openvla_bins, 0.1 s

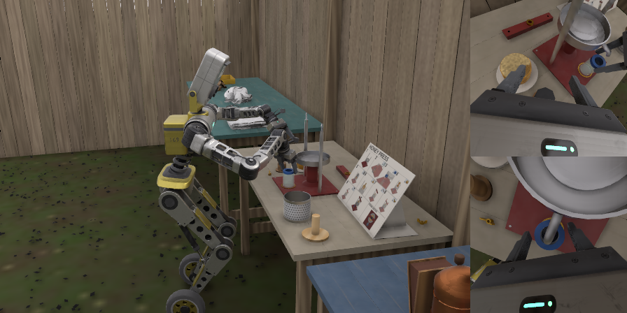R 270 64 2330, 29 78 55, 70 22 -68, 72. L 284 -92 2513, 60 77 -24, -64 27 -72, 87. Base. Camera 946, -3 -94 -33

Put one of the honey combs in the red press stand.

125 123 118 133 127 124 167 141 133 138 130 132 130 252 128 128 128
